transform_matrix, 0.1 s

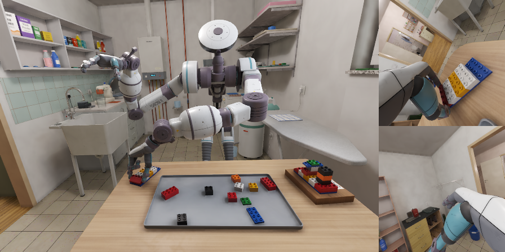R 567 -548 495, 82 20 -54, 45 -80 39, 119, tips 21 -14 152, 30 130 154, 6 130 155. L 702 -392 33, 39 -13 -91, 32 95 0, 37, tips 21 -18 153, 21 -95 154, 9 -55 79. Camera 1380 -53 482, -95 -12 -29, -11 99 -5
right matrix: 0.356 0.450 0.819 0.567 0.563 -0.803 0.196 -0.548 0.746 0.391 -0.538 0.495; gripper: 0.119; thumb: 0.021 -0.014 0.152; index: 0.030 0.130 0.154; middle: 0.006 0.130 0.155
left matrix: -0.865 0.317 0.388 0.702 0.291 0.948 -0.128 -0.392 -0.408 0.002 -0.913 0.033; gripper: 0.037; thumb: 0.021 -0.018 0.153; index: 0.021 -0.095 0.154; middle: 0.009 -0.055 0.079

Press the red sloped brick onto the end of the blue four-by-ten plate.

right matrix: 0.356 0.450 0.819 0.567 0.562 -0.803 0.196 -0.548 0.746 0.391 -0.539 0.495
left matrix: -0.866 0.317 0.387 0.702 0.291 0.948 -0.126 -0.392 -0.407 0.003 -0.913 0.031; gripper: 0.021; thumb: 0.023 -0.052 0.146; index: 0.026 -0.063 0.146
